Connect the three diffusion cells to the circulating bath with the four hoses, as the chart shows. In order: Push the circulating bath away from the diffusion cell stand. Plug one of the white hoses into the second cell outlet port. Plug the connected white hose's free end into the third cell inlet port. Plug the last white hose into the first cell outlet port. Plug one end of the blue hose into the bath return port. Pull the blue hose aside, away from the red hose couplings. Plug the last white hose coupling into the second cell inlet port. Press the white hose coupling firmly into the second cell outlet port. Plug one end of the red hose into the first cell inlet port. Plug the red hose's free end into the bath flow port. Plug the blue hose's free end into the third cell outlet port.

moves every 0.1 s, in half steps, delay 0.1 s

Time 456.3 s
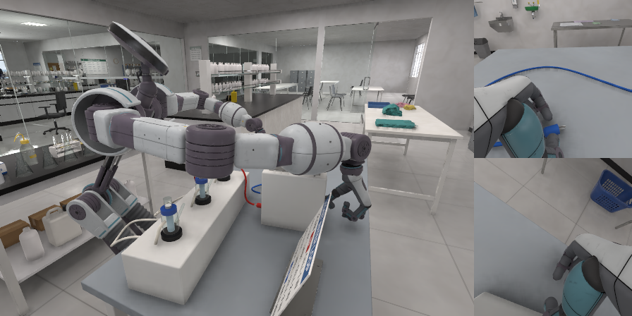C519 R586618435456587521579549462022t523524637i526579636m509554593e483543391 L549625591493588453401500514014t524466633i525417636m508446593e435545682

Rt500497498
Rt500500497
hold
R497500503t500499498 L497498501
L497498501
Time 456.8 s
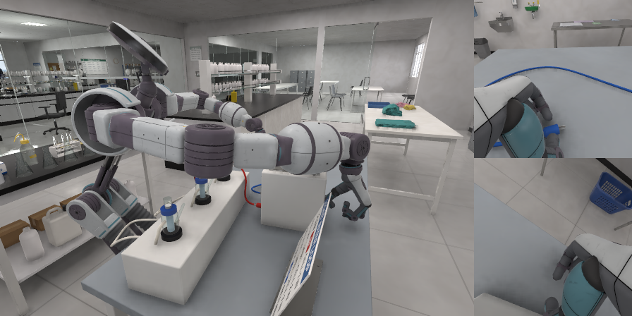C519 R586618435457588521579548462021t523526634i526579636m509554593e483543390 L549624591493588453401500514014t524466633i525417636m508446593e435545682

hold
hold
Rt501499500
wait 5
Rt500499500
hold
hold
hold
hold
R500500500
Rt499499500 L500502500
L500506500
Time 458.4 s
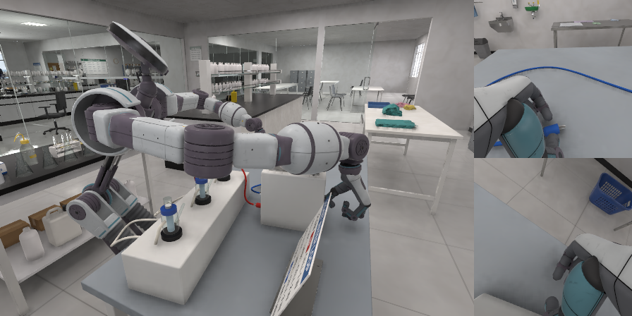C519 R586618435457588520579548462021t524526633i526579636m509554593e483543390 L548624591493588453401500514014t524466633i525417636m508446593e435545682

L503510499500498500500
L503512499
L500512500
L497512501
L497512501
